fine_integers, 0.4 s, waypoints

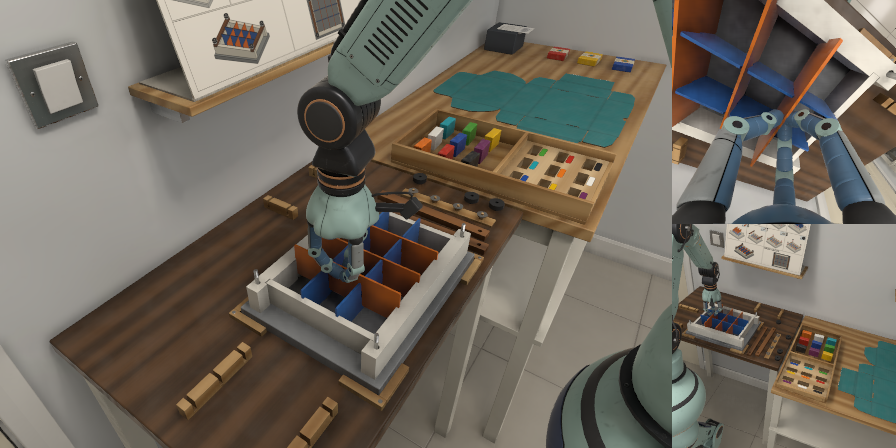R 392 29 90, 0 -2 -100, 0 100 -2, 0, tips 0 -9 146, 5 4 145, -5 4 146. Base. Camera 115 436 554, 46 -65 -61, -82 -57 -2
39207,2930,8976,39,31397,-302,0,0,-900,14598,527,412,14543,-519,405,14568,0,0,0

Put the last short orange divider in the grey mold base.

39240,2930,7716,37,31389,-302,0,0,-298,14296,-172,12,14091,185,4,14113,12,-2,0
